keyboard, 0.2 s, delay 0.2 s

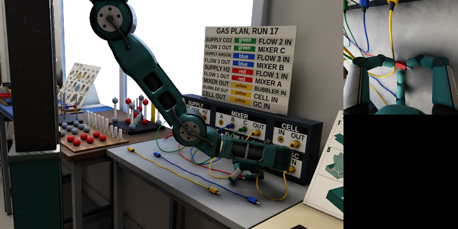R 243 446 1056, -20 78 59, 26 63 -74, 28, tips 0 -22 136, 19 11 137, -20 11 137. Base. Camera 456, 1 22 98, 100 -3 0

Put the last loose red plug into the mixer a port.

> x10 thumb 0 5 0 index -5 -4 0 middle 5 -3 0
